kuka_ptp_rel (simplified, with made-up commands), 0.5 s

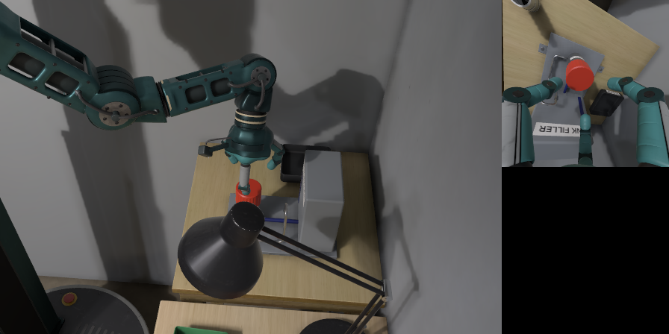R joints -35 36 61 -25 -110 -66, 485 264 966, -1 21 -98, -9 97 21, 76, tips 0 -47 153, 40 23 153, -40 23 153. Torso joints 832. Base. Camera 686 -498 1804, -18 67 -72, 96 28 3

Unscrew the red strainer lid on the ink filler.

PTP_REL {A1 -0.03, A2 0.68, A3 -11.48, A4 1.18, A5 9.78, A6 4.71}
GRIP(68.5)
SET_thumb({thumb_x 0.0, thumb_y 2.9, thumb_z -0.2})
SET_index({index_x 0.6, index_y 0.2, index_z 0.1})
SET_middle({middle_x -0.6, middle_y 0.2, middle_z 0.1})
